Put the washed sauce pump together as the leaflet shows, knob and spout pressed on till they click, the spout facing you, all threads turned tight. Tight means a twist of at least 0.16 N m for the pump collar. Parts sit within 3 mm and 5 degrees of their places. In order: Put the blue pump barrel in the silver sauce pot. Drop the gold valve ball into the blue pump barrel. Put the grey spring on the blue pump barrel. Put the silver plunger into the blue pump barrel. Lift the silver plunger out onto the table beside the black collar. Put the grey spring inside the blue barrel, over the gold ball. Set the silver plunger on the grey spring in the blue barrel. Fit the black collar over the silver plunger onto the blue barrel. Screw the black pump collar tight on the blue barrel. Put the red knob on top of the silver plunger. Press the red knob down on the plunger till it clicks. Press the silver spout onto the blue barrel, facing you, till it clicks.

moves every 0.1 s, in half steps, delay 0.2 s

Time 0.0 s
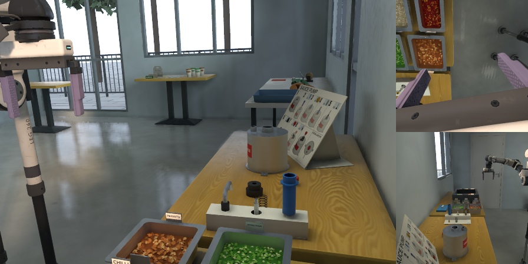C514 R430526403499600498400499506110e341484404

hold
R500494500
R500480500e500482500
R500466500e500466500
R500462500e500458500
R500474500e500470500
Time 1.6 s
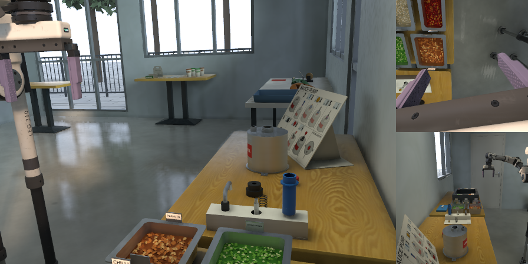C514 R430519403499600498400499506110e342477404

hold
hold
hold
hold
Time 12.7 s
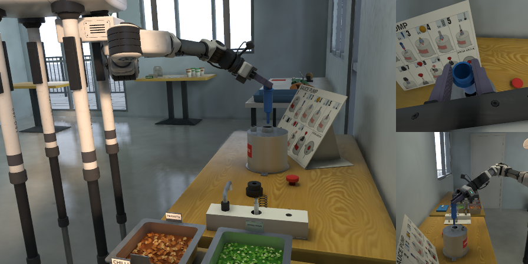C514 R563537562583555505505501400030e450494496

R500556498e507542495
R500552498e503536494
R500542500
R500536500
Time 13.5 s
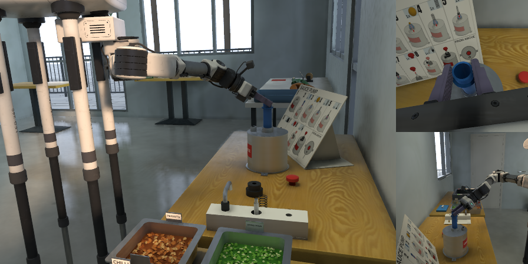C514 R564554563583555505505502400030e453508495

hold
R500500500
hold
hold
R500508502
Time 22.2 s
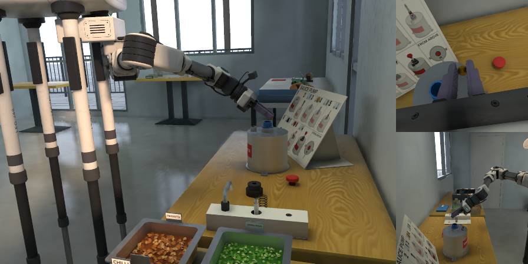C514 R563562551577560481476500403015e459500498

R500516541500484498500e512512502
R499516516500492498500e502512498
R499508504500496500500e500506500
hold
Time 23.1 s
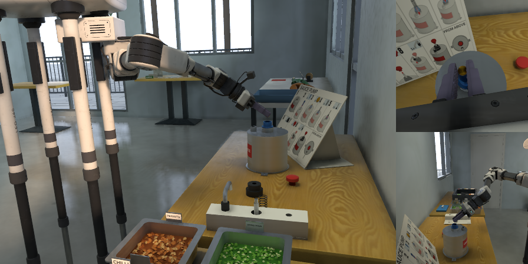C514 R563564563580560494492500400015e463501499

R500520498
R500514498500500500513
R500508498
R500504500
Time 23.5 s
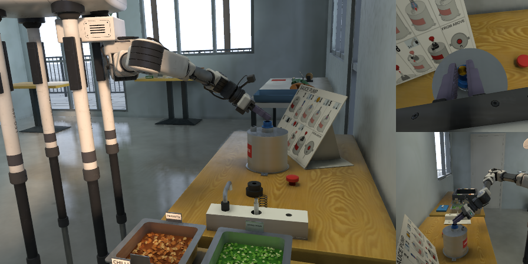C514 R563567563580560494492500400015e463504499

hold
hold
hold
hold
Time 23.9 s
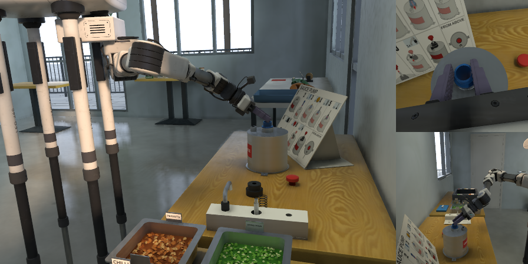C514 R563568563580560494492500400028e463505499

hold
R486484499500504500500
R475468491500508500500e484474497
R478460457500518500500e469464492
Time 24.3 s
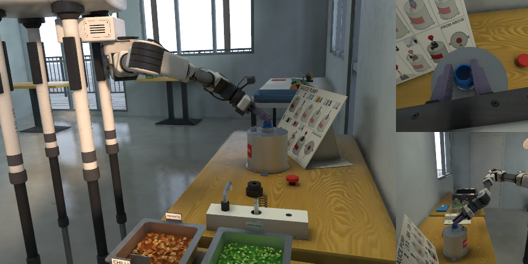C514 R563568563580560494492500400028e463505499

R490464417500530500500e465466493
R493486387500538502500e460488488
R491506378500540502500e460502486
R485524377500542500500e466516487
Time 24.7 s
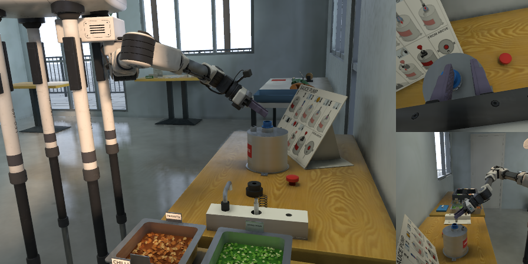C514 R559561552578560481477500403028e458499498

R483532379500542500518e468520488
R480536380500542500500e472524488
R476540381500540502500e475524491
R471542384500540502500e475526491
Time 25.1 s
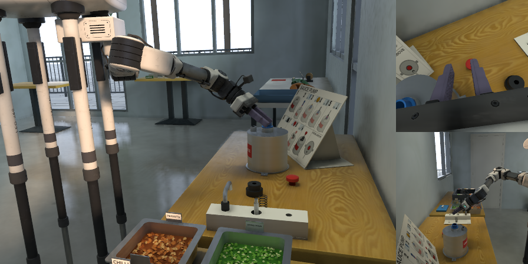C514 R556566527569561460450500413028e450501495

R469546388502540500500e481528494
R466546390502542500500
R464550391500542500500
R461554395500540500500
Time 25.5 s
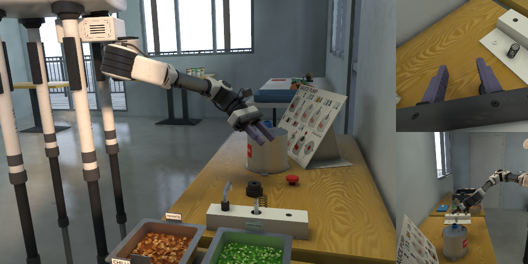C514 R550575504555562443428501431046e445507493

R460558401500540500500
R462558413500536502500e498534500
R469558431500532502500
R478548455500524500500
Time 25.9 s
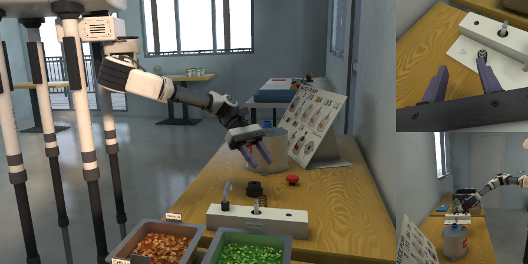C514 R542586483536562430411501454046e442515493

R486538477502518500500
R492522490
hold
hold
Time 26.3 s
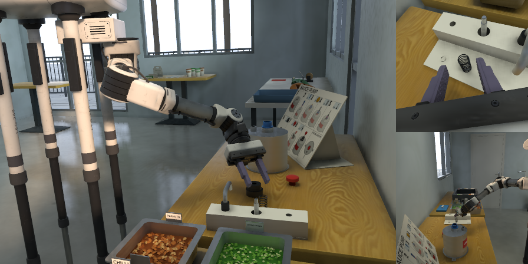C514 R537595474524563426405500469046e444521493

hold
R506510489
R510520478
R512528470
R512526470
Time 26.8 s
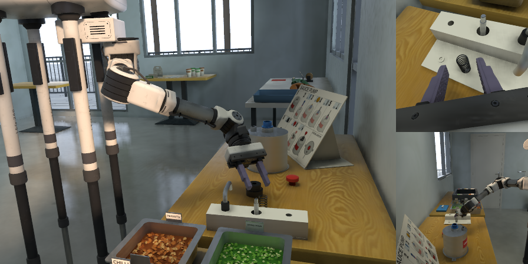C514 R538597473524563426405500469046e444522493

R509522475
R505516483500500500474
R502508488
R503504494
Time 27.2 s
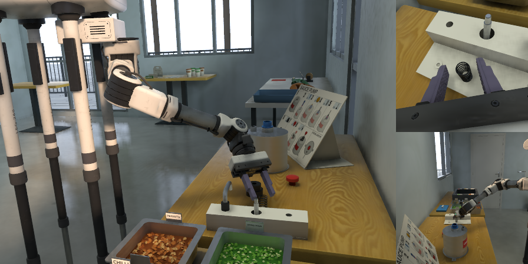C514 R540602467524563426405500469046e446526494

hold
hold
hold
hold
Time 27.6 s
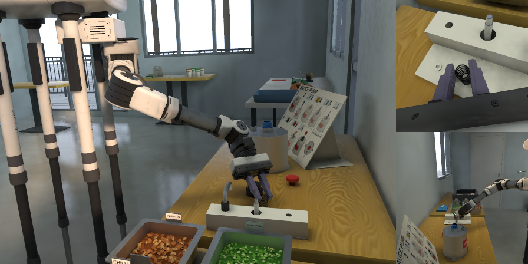C514 R540602466524563426405500469023e446526494

hold
R500480500
R501458504500498500500
R507440526500488500500e489454494
R514436556500476500500
R521438581500468500500
R524442594500464500500
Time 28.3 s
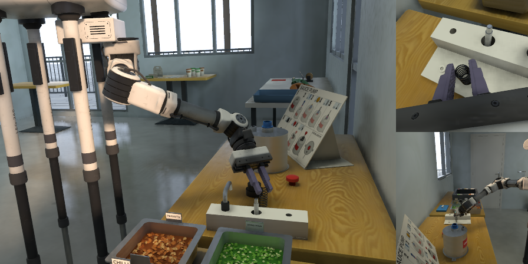C514 R541596468526563427406500466023e445522493

R529444603500460500500
R528444605500460500500e498454500
R528446607500460500500e507456503
R528446607500460500500e507458503
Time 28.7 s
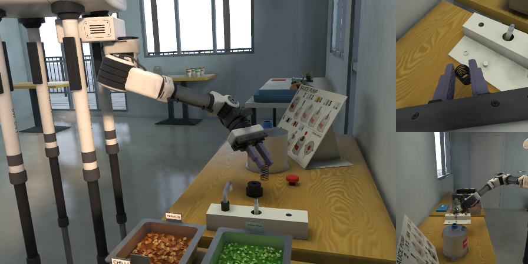C514 R546583486543563435417500444023e442513493

R526450609500460500500e511464506
R526450609500460500500e513462507
R525452611500460500500e517466507
R525452611500460498500e520466510
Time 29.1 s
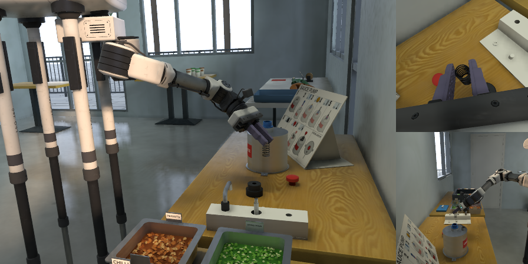C514 R551572508560562450436500423023e444504493

R525454611500462500500e526464511
R525456613500462500500e530470512
R525458613500460500500e532470514
R523462614502460500500e535474517
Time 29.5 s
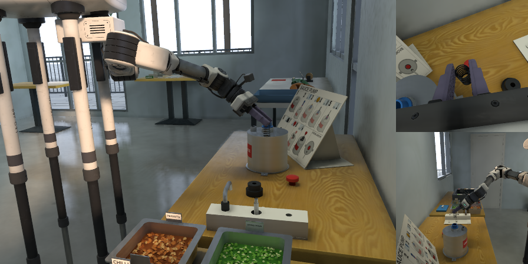C514 R557563530571562468459500409023e448497495

R522470606502464500500e537478517
R519482591500470500500e536490513
R514500566500476500500e529500510
R508512542500484500500e520510504
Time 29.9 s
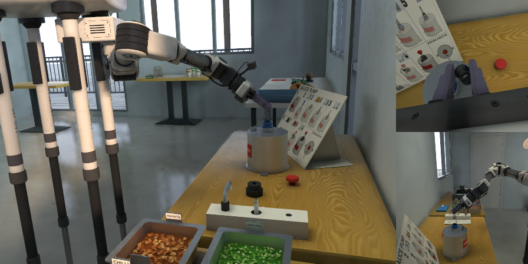C514 R562555553577563488485500401023e456492499

R502514519500492500500e508510500
Re500504498
hold
hold
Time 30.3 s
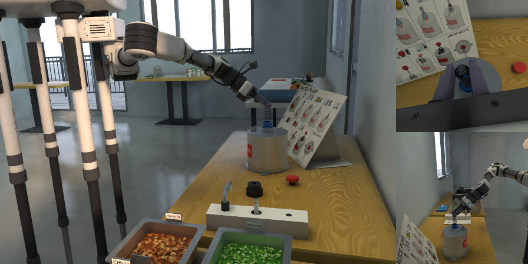C514 R564556563578563497497500400023e460493500

hold
R502510500
R502518498
R502522498
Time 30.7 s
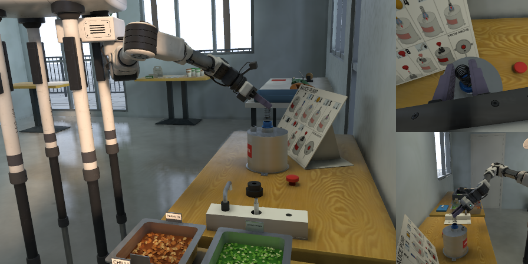C514 R564556563578563498497500400023e460493500

R500520500
R500526500
R500538500e507524497
R502548500e509528498
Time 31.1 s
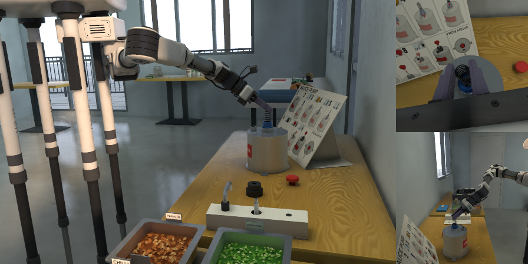C514 R564559563578562497497499400023e461496499

R502544500502500502507e507528497
R502532500
hold
hold
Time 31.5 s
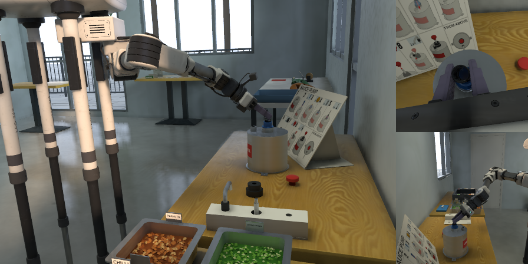C514 R564566563578562498497500400023e462501499

hold
hold
hold
R504504499
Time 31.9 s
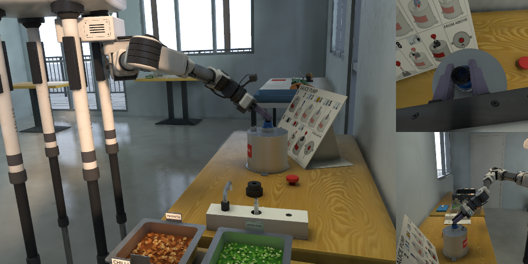C514 R564567563578562498497500400023e462502499

R504502499500500502513
R502500500
R502502500500500500500
R502500500
R498496500
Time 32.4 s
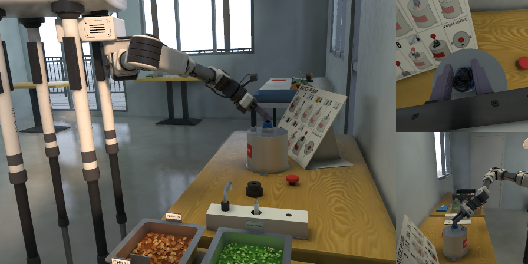C514 R564567563578563498497500400035e462501499

R486484499500502500500
R473474493500508500500
R472466468500520500500e478476498
R477470442500532500500e476478495
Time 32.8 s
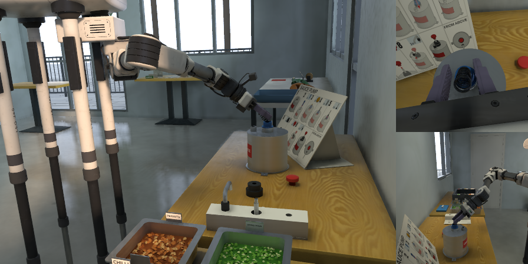C514 R562565563578563497496500400036e461501499

R482484425500538498500e477490493
R481500419498538498500e477504492
R480510417498538498500e483512495
R480516417498540498500e483518491
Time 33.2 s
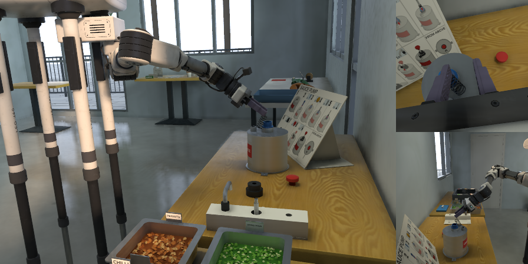C514 R557560551576562480475500403036e457497498

R481520417500540498500e489518494
R481522419500538500500
R481522417498538500500
R479524419498540500500
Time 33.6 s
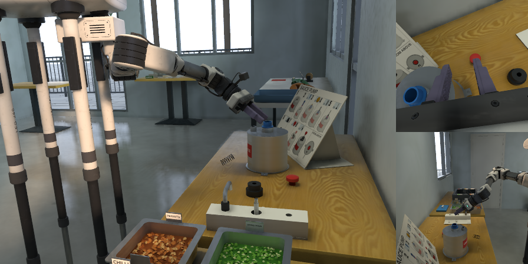C514 R553563534569561460450501414036e453500496

R481526421498540500500
R481526421498538498500e498518498
R481528421498538498500
R481528421498538500500
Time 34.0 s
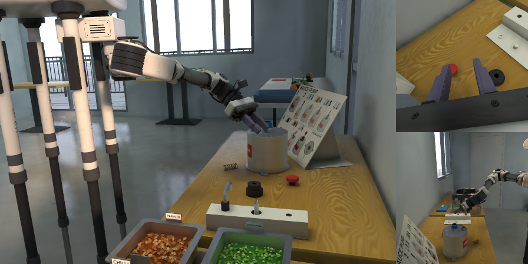C514 R549568518555560443428500430036e451505495

R482528423498538500500
R480528423498540500500
R480528423498540500500
R480530423498538500500
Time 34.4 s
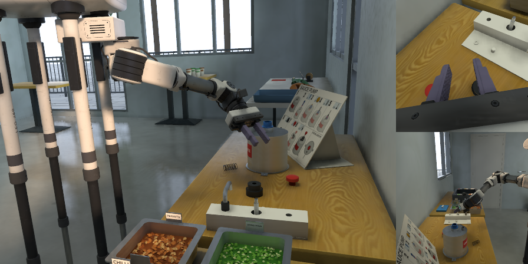C514 R545574502539559429412500452036e452510495

R482530423498538500500e512520502
R482532423498538500500e521504506
R482530423498538500500e529498510
R482530425498538500500e527504509
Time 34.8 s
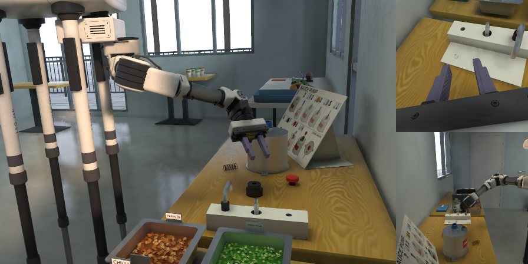C514 R541580486518558421403500477036e453515495

R482532425498538500500
R484534426500538500500
R483532428498538500500
R485530432498536500500
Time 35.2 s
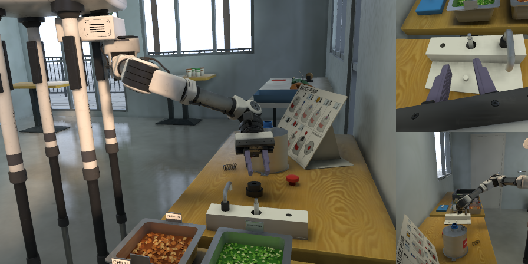C514 R537587471496557418400500504036e459517497

R488526445498528500500
R493520460500520500500
R496512479500510500500
hold
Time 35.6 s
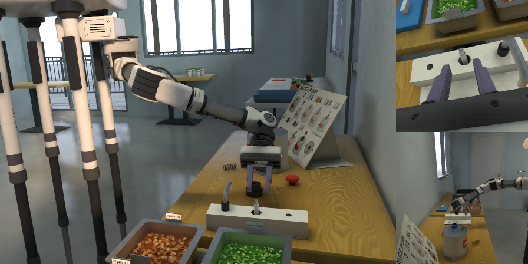C514 R534593458477556420404500527036e464523499

hold
hold
R496508487
R491516474
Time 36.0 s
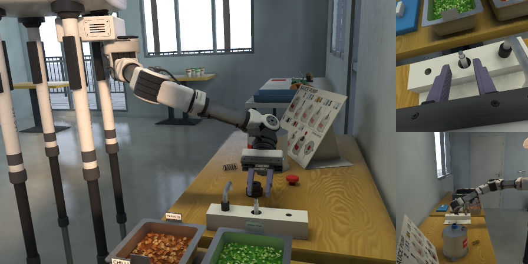C514 R534594456475556421405500530036e465525500

R488522465
R488522467
R491518474
R494514478500500500464
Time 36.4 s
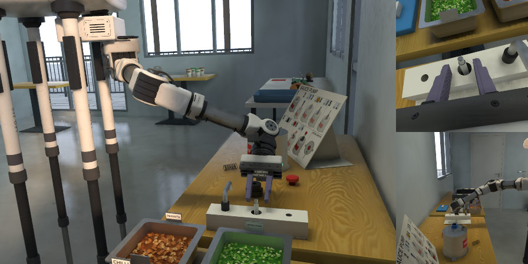C514 R532597451475556421405500530036e464526500

R498508487
R499504494
R500502500
hold
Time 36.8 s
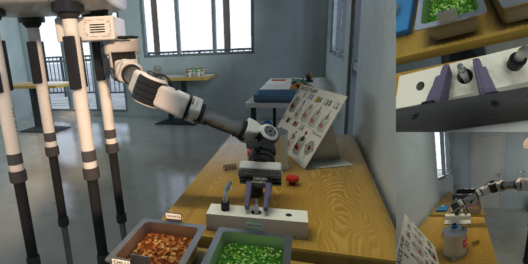C514 R531599447475556421405500530033e464528500

hold
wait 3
R500478500
R500456500
R500436500
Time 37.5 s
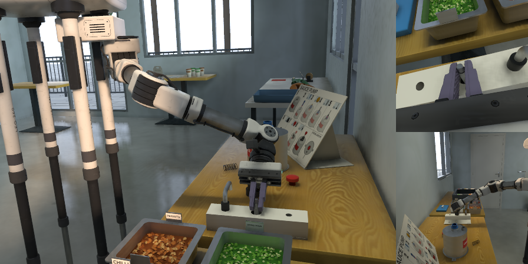C514 R531599447475556421405500530010e464528500

R502434511500496500500
R513438539500484500500
R522446574500470500500
R527450593498464500500
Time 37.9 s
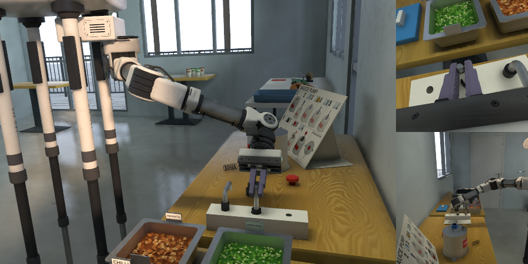C514 R531589448476556421404500529010e461522498

R531452602500462500500
R532456608500460500500
R532458610500460500500
R532460610500460500500
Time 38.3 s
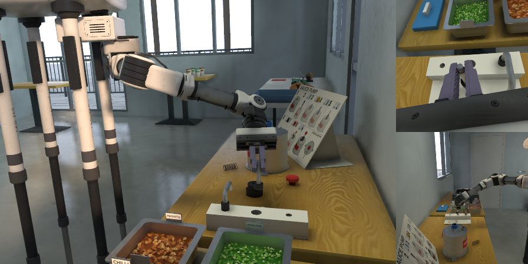C514 R536578465495556417400500506010e457513496

R534460610500460500500
R533462612500460500500
R533462612500460500500
R533464612500460500500e520466512
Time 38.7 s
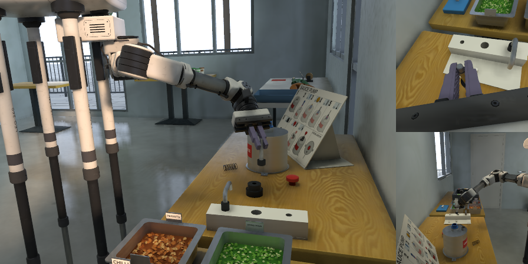C514 R543570487519556419402500478010e456506496

R533464614500460500500e526466515
R531466614500460502500e528476516
R530464616500460500500e528478516
R530468616500460500500
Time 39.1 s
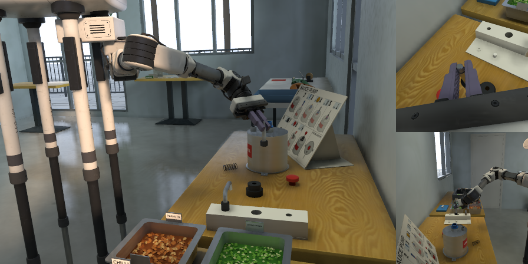C514 R550562510540556427413500452010e460500498

R532468618500460500500
R532472618500460500500
R530476618500460500500
R526482607500464500500e538490524
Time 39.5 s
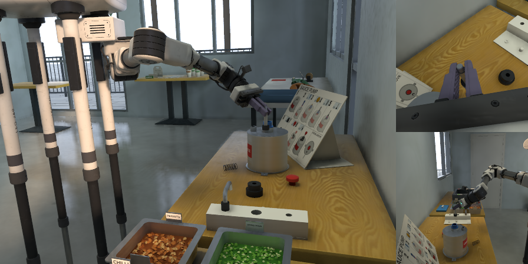C514 R556555534559556441429500429010e467496502

R522490596500468500500e535494521
R517504571500476500500e528502516
R512514545502482500500e517508509
R506514520
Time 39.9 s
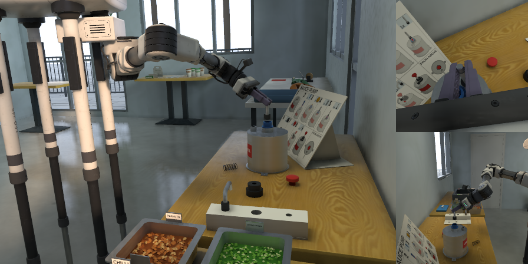C514 R562552556571556458449499414010e474494506

hold
hold
hold
hold
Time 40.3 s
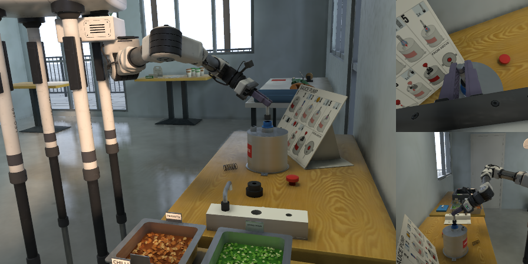C514 R564554562574556464457500410010e477496508

R500508498
R502516498502500500500
R502518498
R500518500
R500524500
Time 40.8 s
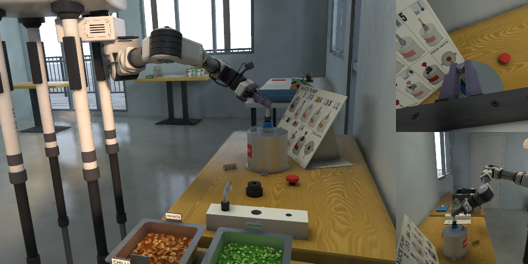C514 R564556561574557464456501410010e477497507

R500534500
R500542500
R500542500
R500530500
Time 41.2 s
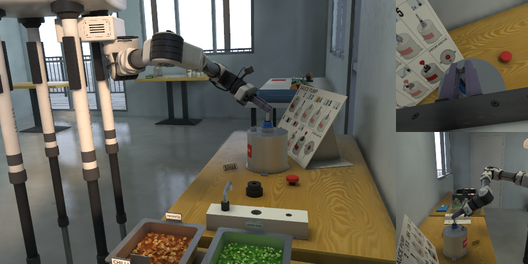C514 R564560562575556464457501410010e478500507

hold
hold
hold
R502514498
R502520498
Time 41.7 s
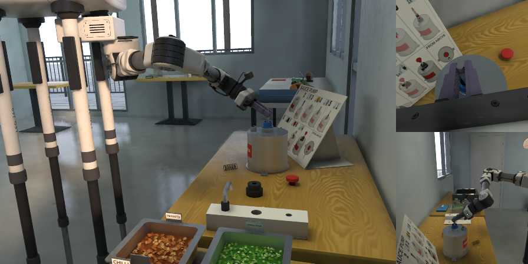C514 R564564562575556464456501410010e479503507

R502522498e504504503
R500522498
hold
R502512500
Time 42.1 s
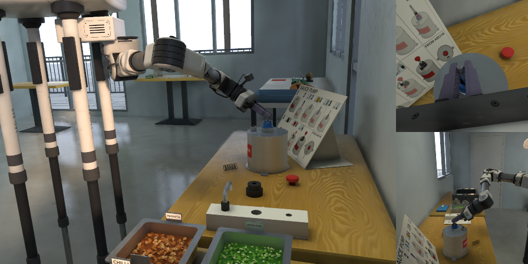C514 R564566562575556464457501410010e479504508

hold
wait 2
R500504498
R500500498502500502513
hold
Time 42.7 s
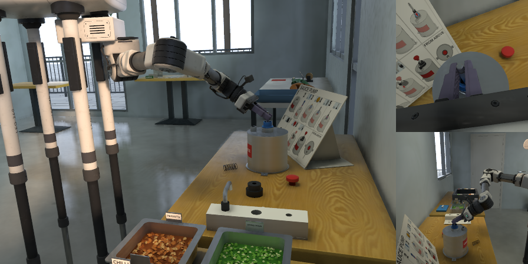C514 R564567562575556464456501410010e479504508

hold
hold
R500496502
R493480505
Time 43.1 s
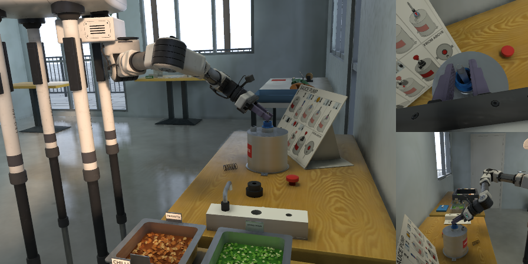C514 R564567561574557465457501410023e479504508

R482460507
R473444503503498507500
R465440491506494513500
R448466465510490524500e415450463
